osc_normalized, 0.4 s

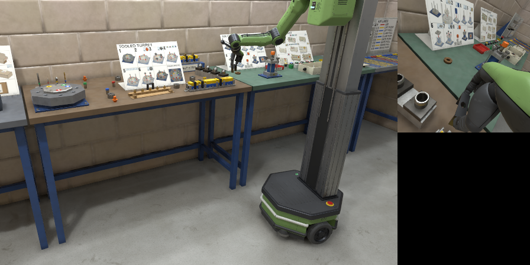R 331 -510 993, 7 -21 -98, -80 -59 7, 27, tips 12 18 124, 14 74 125, 6 45 62, -10 43 56. Base. Camera 1254 1507 1472, -29 -86 -41, -95 31 3

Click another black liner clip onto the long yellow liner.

[0.130, 0.021, 0.037, 0.025, -0.058, 0.577, 0.75, 0.008, 0.001, -0.001, 0.000, 0.000, 0.000, 0.000, 0.000, 0.000, 0.000, 0.000, 0.000, 0.000, 0.000, 0.000]
